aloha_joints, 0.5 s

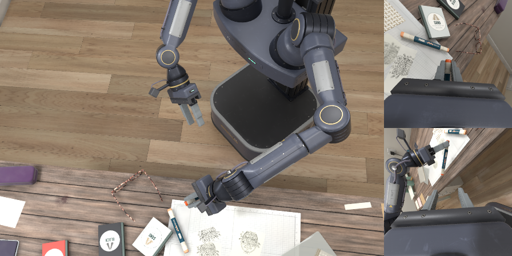R joints -43 54 -24 83 64 41 153, 525 177 213, 14 71 -69, 19 -70 -69, 51. L joints 51 70 61 63 129 -44 -8, 683 340 91, 53 -40 -75, -14 -91 39, 15. Torso joints 508. Camera 798 672 1342, -20 -39 -90, -79 61 -8
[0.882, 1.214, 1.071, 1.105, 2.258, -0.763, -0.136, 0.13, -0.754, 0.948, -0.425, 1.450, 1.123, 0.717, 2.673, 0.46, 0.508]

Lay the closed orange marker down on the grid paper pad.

[0.807, 1.315, 1.130, 0.893, 2.211, -0.923, -0.579, 0.00, -0.754, 0.948, -0.425, 1.450, 1.123, 0.717, 2.673, 0.46, 0.508]
